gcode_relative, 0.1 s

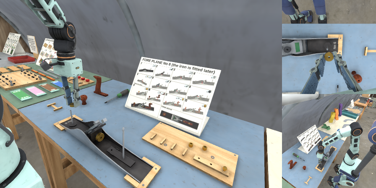R 346 198 117, -1 1 -100, -26 97 1, 28. Base. Camera 43 -379 423, 74 53 -41, 59 -80 4

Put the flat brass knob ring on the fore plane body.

G91 G1 X-4.4 Y-1.2 Z-1.6 A0.0 B0.0 C0.0 S0.0
